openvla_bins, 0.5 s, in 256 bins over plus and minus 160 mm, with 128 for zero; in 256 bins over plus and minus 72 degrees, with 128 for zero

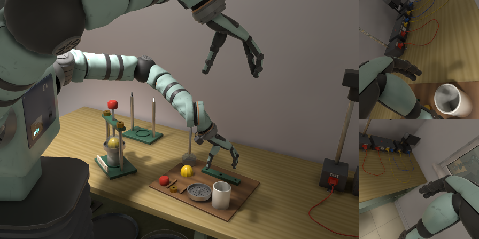R 103 -99 670, -4 92 39, 100 3 3, 81, tips 13 -10 103, 18 89 104, 3 90 105. L 137 150 1091, -5 92 39, -99 1 -14, 73, tips 13 3 105, 20 -82 105, 5 -83 105. Base. Camera 723, 4 -92 -39

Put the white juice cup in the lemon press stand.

128 128 128 128 128 128 255 128 128 128 128 128 128 128 128 128 133 155 136 128 127 128 233 128 128 128 128 128 128 128 128 128 128 128 128
